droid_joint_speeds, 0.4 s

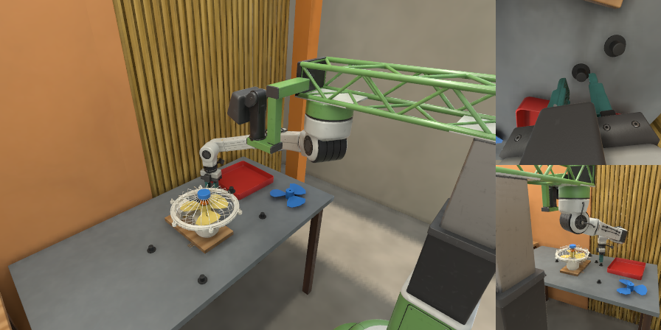R joints 32 70 -94 59 -106 77 96, 909 30 56, 0 0 -100, 92 40 0, 33. Torso joints 451. Base. Camera -92 765 873, 62 -62 -48, -71 -71 -1

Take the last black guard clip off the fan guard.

[0.34, 0.20, -0.01, 0.94, 0.05, 0.30, 0.65, 0.64, -0.002, 0.000, 0.000, 0.000]
